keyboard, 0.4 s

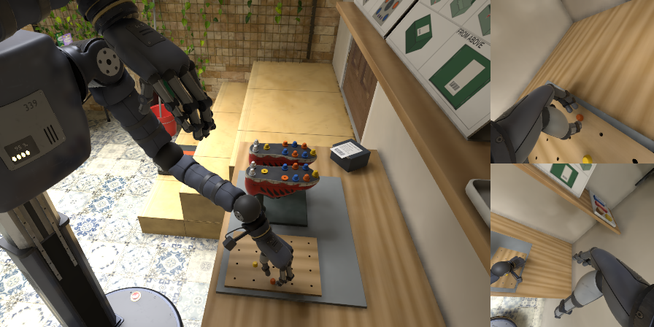R -105 230 415, 0 100 0, 89 0 -45, 96, tips 15 -12 123, 21 106 124, 4 106 125, -13 107 122, -28 104 102. L 82 791 503, 0 100 0, -81 0 59, 24, tips 15 -27 125, 24 -66 125, 7 -66 125, -10 -40 66, -21 -39 60. Base. Camera 843, 0 61 79, 100 0 0

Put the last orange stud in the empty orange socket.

L> f13 x11 thumb 0 -4 0 index 0 3 0 middle 0 4 0 little 0 -1 0
